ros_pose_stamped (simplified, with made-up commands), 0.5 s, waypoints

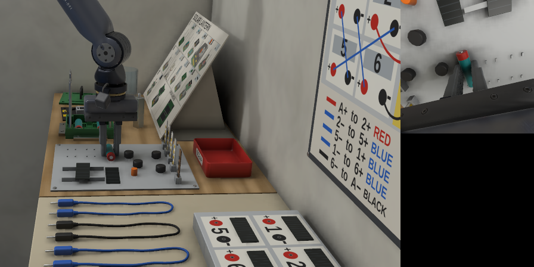R 483 -161 819, 0 0 -100, -100 -6 0, 17. Base. Camera 425 -1413 1283, 19 93 -31, 98 -18 7
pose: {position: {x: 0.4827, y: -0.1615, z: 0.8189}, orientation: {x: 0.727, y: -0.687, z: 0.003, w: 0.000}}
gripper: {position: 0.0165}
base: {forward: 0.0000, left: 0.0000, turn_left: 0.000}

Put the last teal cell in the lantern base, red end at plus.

pose: {position: {x: 0.4783, y: -0.1429, z: 0.8969}, orientation: {x: 0.725, y: -0.689, z: 0.003, w: 0.000}}
gripper: {position: 0.0000}
